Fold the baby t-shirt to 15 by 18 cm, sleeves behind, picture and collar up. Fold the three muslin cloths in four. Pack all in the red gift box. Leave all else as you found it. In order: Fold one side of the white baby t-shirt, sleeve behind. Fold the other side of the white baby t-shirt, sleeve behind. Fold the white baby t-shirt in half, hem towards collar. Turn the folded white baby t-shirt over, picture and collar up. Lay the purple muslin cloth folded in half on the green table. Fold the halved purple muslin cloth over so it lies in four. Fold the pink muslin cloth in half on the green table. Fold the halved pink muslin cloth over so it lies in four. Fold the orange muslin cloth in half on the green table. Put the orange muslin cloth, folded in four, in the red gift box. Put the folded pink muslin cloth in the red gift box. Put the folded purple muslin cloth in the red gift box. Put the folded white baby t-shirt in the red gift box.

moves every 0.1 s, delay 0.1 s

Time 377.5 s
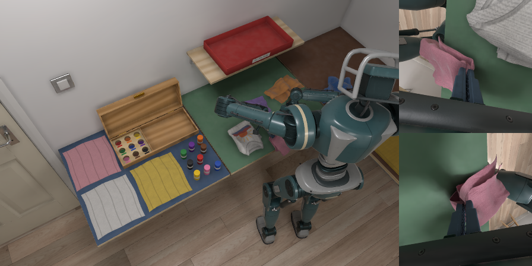C557 R623884507486587454549465420004e703821511 L606885497544589489452534581002e532789472

R491502516501500500500 L490501515500500499500
R491501516501500499500 L490501515
R490501516501500499500 L490501515
R490501516 L491501516501500500500
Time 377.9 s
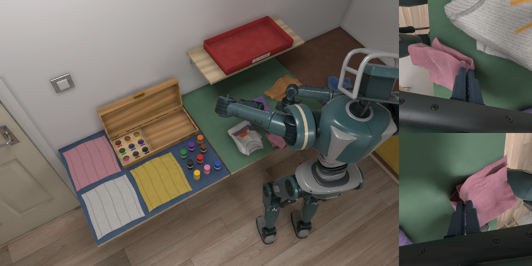C557 R619885513486588454548465420004e696819512 L602885503545589489452535581002e533789472

R491501516 L491501515
R491501515501500499500 L491501514
R493500512 L492500512500499499500
R495500508 L495500508
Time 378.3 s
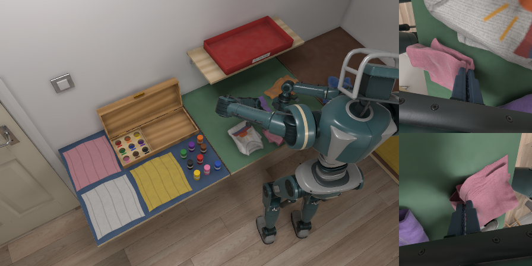C557 R615885520487588454548465419004e688816512 L598885510545589490452534581002e533790473

R498500505 L497500504
R499500502
hold
hold
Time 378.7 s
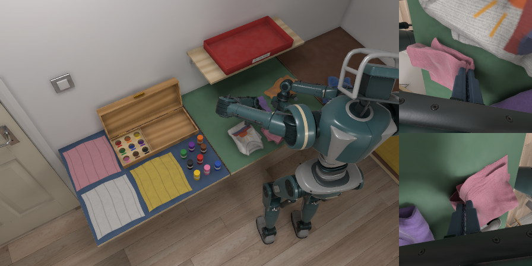C557 R614885521487588455548466419004e685815511 L597885512546588490452534581002e533790473

hold
L500500500
R500502501499499499500 L500501500499500500500
R499504502497499498500 L499503501496500498500
R498505504495500497500 L498505502494500497500
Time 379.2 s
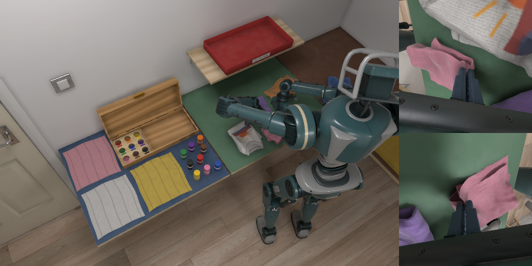C557 R614886522488588454548464420004e684815511 L597886511546588489452535580002e534791473

R499506504494500496500 L499506502494500496500
R500504502496500496500 L499504501496500497500
R500502500498500498500
hold
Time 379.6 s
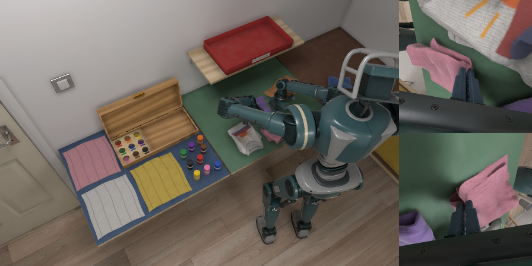C557 R614887522492584447547456423004e671810507 L597888512550585483454543577002e536794474

L500501500
hold
R501500500
R501500500500500500518 L500500500499500500520
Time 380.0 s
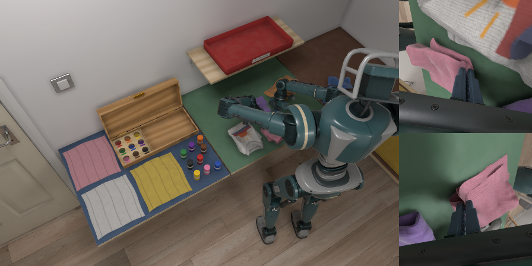C557 R613887522492584447547456423004e669810506 L597888512550585483454543577002e536794474

hold
hold
hold
hold
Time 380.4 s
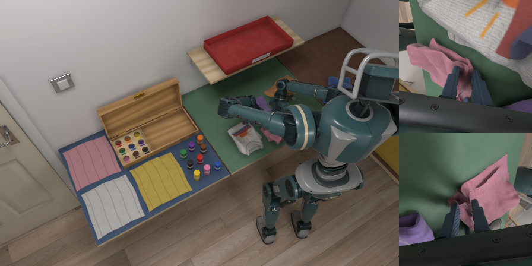C557 R614888522492584447547456423022e670810507 L597888512550584482454544577022e536794475

hold
hold
hold
R499500500
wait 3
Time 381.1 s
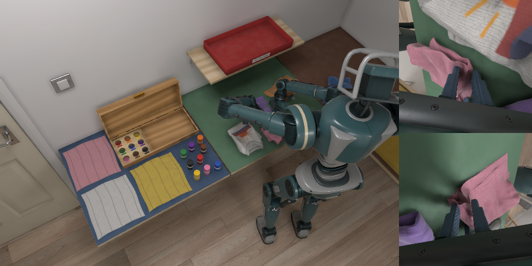C557 R613887522492584447547456423022e670810506 L597888512550585482454544577022e536794475

R498500503503500501500 L498500502503500501500
R497499505505500503500 L497499504506500503500e498492502
R496498506508500505500 L495498507508500505500e496489500
R496496508510500506500 L495495509510501507500e496488500
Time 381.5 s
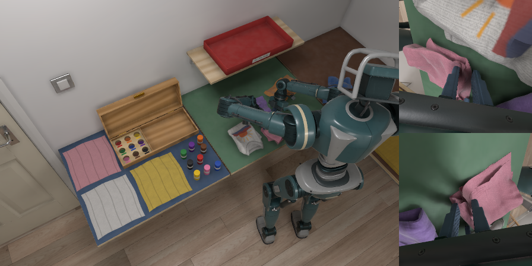C557 R613887524490587451548461421022e673811508 L596888514548587487453538579022e535793474

R496491509510500507500 L493491508511500507500e494487497
R497486508510500507500e530500514 L493487507511500507500e492483496
R500485506510500506500 L495485504509500506500e493485495
R502484503508500505500 L498484502508500505500e493485494
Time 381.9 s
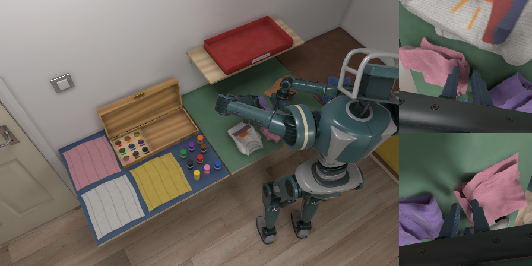C557 R611883528481592466551479416022e685813513 L593883517539592501450520584022e533787473

R504484502507500505500 L498485500507500505500e494488494
R506484503507500504500 L498485499506500505500e495488495
R508484504506500502500 L499485499505500505500
R507484504505500501500 L500485500504500504500
